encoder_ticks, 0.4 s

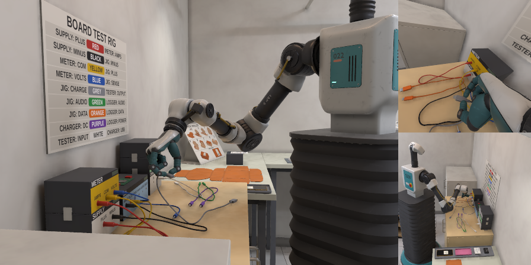R joints 0 40 120 45 -72 29, 444 -300 1002, 1 32 -95, 100 -3 0, 2, tips 18 34 106, 19 57 108, 7 45 63, -10 43 56, -22 42 51. Torso joints 449. Base. Camera 929 462 1198, -61 -79 -8, -79 62 -1
2044,2507,3418,2561,1234,2374,2,18,34,106,19,57,108,7,45,63,-10,43,56,-22,42,51,449,0,0,2048

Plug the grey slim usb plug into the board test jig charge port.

2037,2338,3447,2188,1100,2551,0,19,43,101,20,48,103,7,45,63,-10,43,56,-21,42,50,449,0,0,2048
